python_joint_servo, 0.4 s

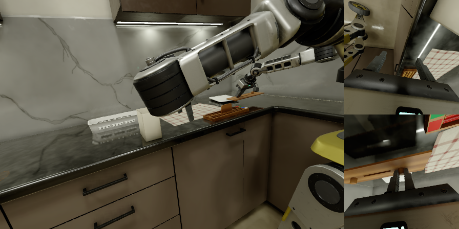R joints 75 18 -88 57 -126 46 38, 691 -103 924, 63 13 -77, -23 97 -2, 14. L joints -26 67 27 120 82 -82 121, 344 376 959, 23 -25 -94, 95 24 17, 79. Torso joints 461. Camera -257 542 1139, 95 -18 -27, -21 -97 -11
right.servo_j([1.305, 0.313, -1.539, 0.992, -2.192, 0.803, 0.665])
right.gripper.move(0.014)
left.servo_j([-0.449, 1.173, 0.479, 2.100, 1.425, -1.438, 2.120])
left.gripper.move(0.079)
torso.move(0.461)

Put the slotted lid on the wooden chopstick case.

right.servo_j([1.390, 0.248, -1.580, 1.267, -2.325, 1.062, 0.977])
right.gripper.move(0.000)
left.servo_j([-0.451, 1.171, 0.475, 2.098, 1.421, -1.433, 2.118])
torso.move(0.463)
